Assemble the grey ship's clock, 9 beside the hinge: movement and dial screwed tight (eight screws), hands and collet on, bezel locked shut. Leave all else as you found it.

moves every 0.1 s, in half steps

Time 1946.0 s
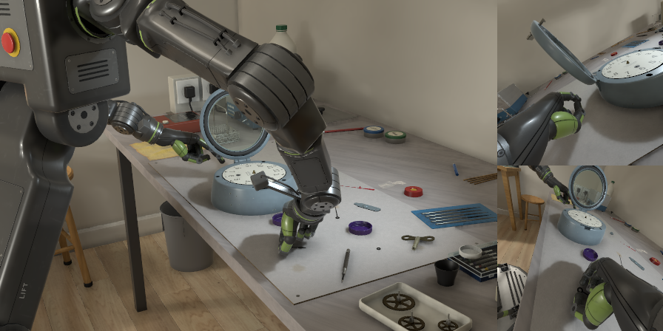C519 R512643523471595510508492599005t518532606i518562608m506543574r490540566l479539560e506546446 L463636621537593491412531463000t533422594i529390622m505460564r490462559l478463554e353574627

R497498501
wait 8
Rt499500501
hold
R498498499
hold
hold
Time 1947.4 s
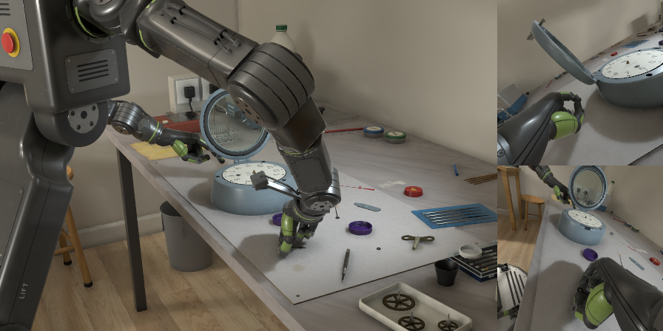C519 R512643523471595510508493599005t518533607i518562608m506543574r490540566l479539560e506546446 L463636621537593491412531463000t533422594i529390622m505460564r490462559l478463554e353574627

R497494501497500493500
R497490501497500483500
R496490499495502475500
R496492499497502469500
R497494501498502467500t501500499
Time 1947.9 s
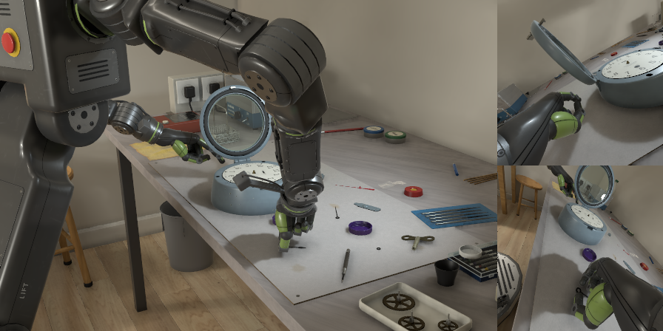C519 R512642522491599507508494599005t517532607i518562608m506543574r490540566l479539560e510539447 L463636621537593491412531463000t533422594i529390622m505460564r490462559l478463554e353574627

R497496501499502466500
R500496500497502464500
R499496497497502464500
R499496497497502464500
R497498498496502466500
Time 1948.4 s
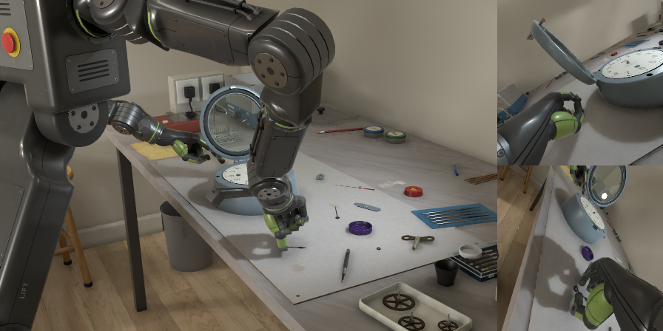C519 R514641522524597504508494599005t518532606i518562608m506543574r490540566l479539560e513536450 L463636621537593491412531463000t533422594i529390622m505460564r490462559l478463554e353574627

R498498499496502466500
R498498499497502469500
R498496499499500480500
R498498499500500493500
R497498501
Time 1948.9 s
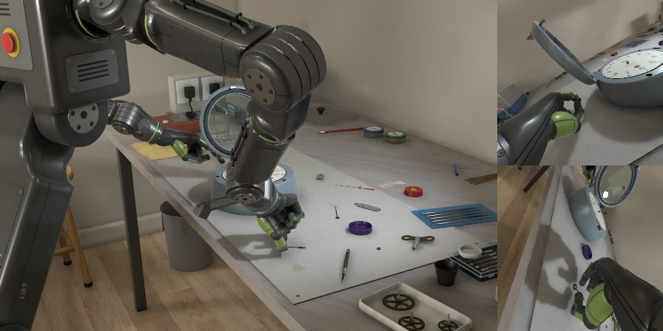C519 R514641522541591502508494599005t518532606i518562608m506543574r490540566l479539560e510541448 L463636621537593491412531463000t533422594i529390622m505460564r490462559l478463554e353574627

hold
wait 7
R496500502
R495500504
R493502503
R496502502
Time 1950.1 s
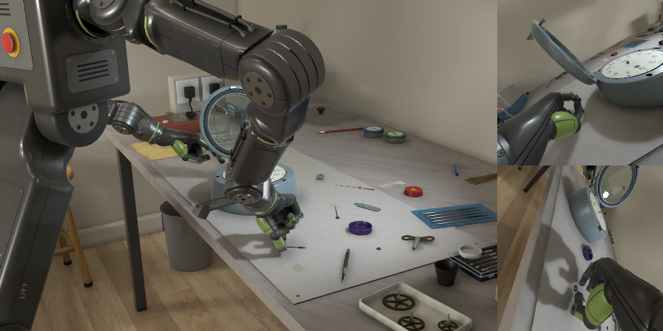C519 R514641522541591502508494599005t518532606i518562608m506543574r490540566l479539560e509542448 L463636621537593491412531463000t533422594i529390622m505460564r490462559l478463554e353574627

hold
R497498501
R497498501
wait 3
R498500499
hold
R497500501
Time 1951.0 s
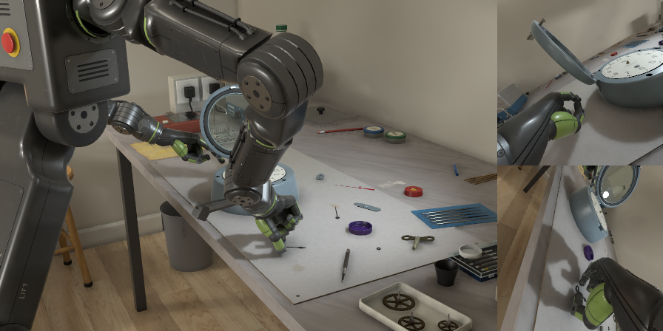C519 R514642522541591502508494599005t518532606i518562608m506543574r490540566l479539560e509543447 L463636621537593491412531463000t533422594i529390622m505460564r490462559l478463554e353574627

R497500501
hold
R498500499
hold
R497500501
